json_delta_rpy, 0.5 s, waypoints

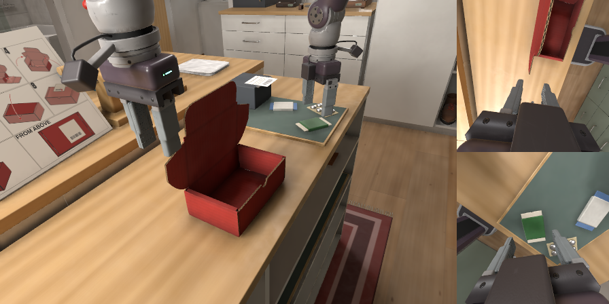R 412 -326 74, 0 2 -100, 78 -62 -1, 78. L 501 156 199, 1 -5 -100, -100 2 -1, 40. Base. Camera 206 411 407, 48 -70 -53, -85 -52 -7

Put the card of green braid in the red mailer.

{"right": {"position": {"x": -1.0, "y": -4.7, "z": -0.9}, "rotation": {"roll": -1.2, "pitch": -0.1, "yaw": 1.1}}, "left": {"position": {"x": 1.0, "y": 1.2, "z": 0.4}, "rotation": {"roll": 0.0, "pitch": -0.1, "yaw": -1.5}}, "base": {"forward": 0.0, "left": -0.1, "turn_left": 0.0}}
